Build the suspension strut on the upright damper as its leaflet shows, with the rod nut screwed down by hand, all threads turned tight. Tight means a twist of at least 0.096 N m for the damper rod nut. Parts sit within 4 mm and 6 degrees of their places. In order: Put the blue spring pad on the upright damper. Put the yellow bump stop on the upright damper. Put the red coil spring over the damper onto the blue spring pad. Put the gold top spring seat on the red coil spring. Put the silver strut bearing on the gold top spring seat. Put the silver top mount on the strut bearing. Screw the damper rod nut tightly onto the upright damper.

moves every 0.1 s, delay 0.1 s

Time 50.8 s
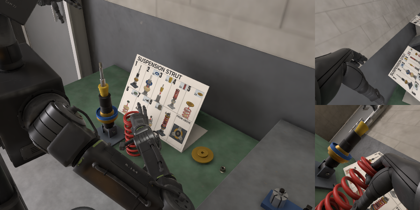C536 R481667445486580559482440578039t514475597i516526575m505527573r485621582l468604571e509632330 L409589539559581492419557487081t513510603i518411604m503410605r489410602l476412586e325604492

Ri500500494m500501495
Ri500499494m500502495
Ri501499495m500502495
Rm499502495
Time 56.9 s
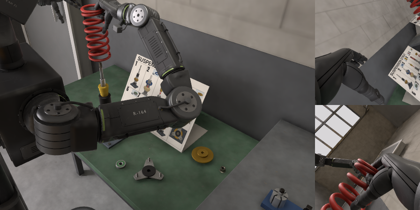C536 R452569471435562543453422541028t512488603i517526569m508530563r485621582l468604571e518603389 L409589539559581492419557487081t513510603i518411604m503410605r489410602l476412586e325604492

R500512496e501508495
R499522495e501516492
R499529495e500522491
R499531495e499525490
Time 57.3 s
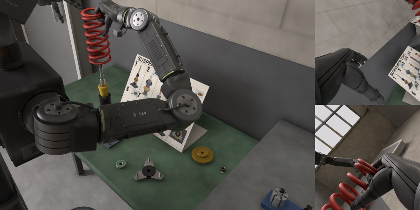C536 R452575470435562543453422541028t512488603i517526569m508530563r485621582l468604571e518607386 L409589539559581491419557487081t513510603i518411604m503410605r489410602l476412586e325604492

R500534496e498525490
R500536496e496526491
R500537497e495526492
R500535497e495525491
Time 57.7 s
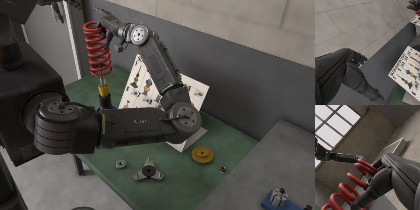C536 R452587470435562544453422541028t512488603i517526569m508530563r485621582l468604571e517616383 L409589539559581492419557487081t513510603i518411604m503410605r489410602l476412586e325604492

R500532498e495522492
R500529498e495519493
R499527498e494519494
R500526497e494518494
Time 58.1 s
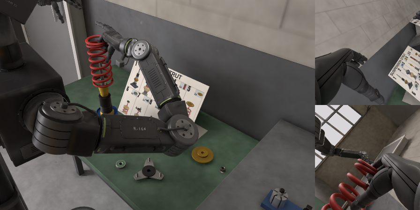C536 R452599470435562543453422541028t512488603i517526569m508530563r485621582l468604571e515624380 L409589539559581492419557487081t513510603i518411604m503410605r489410602l476412586e325604492

R500526497e493518494
R500526497e493518493
R500526498e493517494
R500526498e493516494
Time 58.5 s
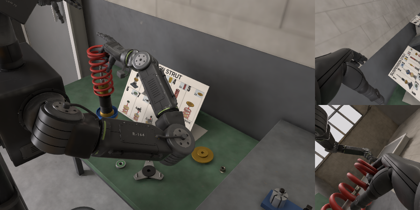C536 R452609470435562543453422541028t512488603i517526569m508530563r485621582l468604571e513630378 L409589539559581492419557487081t513510603i518411604m503410605r489410602l476412586e325604492

R500526499e493515495
R500525499500499500500e492515496
R501525499e491515497
R500525499499499501500e491514497
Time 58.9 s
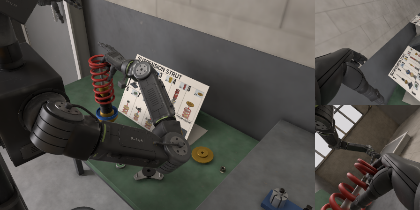C536 R452619470434562543453422541028t512488603i517526569m508530563r485621582l468604571e510635376 L409589539559581492419557487081t513510603i518411604m503410605r489410602l476412586e325604492

R500525499e492513497
R500522499499499500500
R500518498
R500513498
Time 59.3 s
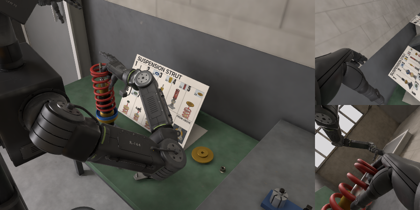C536 R452628470434562542453422541028t512488603i517526569m508530563r485621582l468604571e508640375 L409589539559581492419557487081t513510603i518411604m503410605r489410602l476412586e325604492

R500511498
R500510498
R500510498
R500508498
